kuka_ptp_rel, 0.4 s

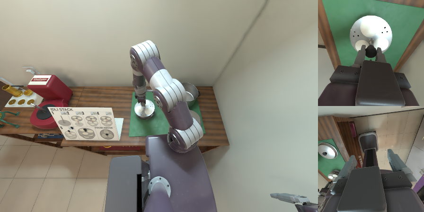R joints -19 -6 17 114 0 54 18, 335 -95 434, 0 0 -100, 0 -100 0, 94. L joints 120 47 9 107 0 17 54, -132 522 177, 0 0 -100, 11 99 0, 32. Torso joints 857. Base. Head 85 60. Camera -55 68 916, 4 49 -87, 100 -9 0

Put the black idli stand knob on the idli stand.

R: PTP_REL {A1 0.05, A2 -0.01, A3 0.01, A4 0.02, A5 0.01, A6 -0.01, A7 -0.05}
L: PTP_REL {A1 0.22, A2 1.87, A3 0.60, A4 -1.30, A5 0.49, A6 -1.08, A7 6.27}
L: GRIP(0.0)
